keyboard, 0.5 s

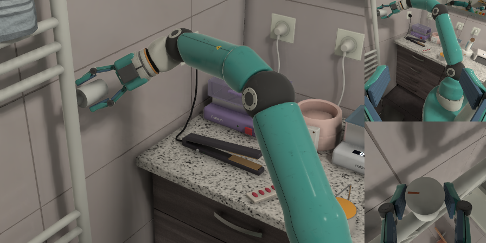R -208 598 1163, -88 47 -5, 46 82 -34, 53. L -22 487 435, 19 11 98, 97 -16 -17, 96. Camera 1776, 0 50 87, 100 0 0

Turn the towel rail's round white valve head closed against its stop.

R> i1 j1 x40
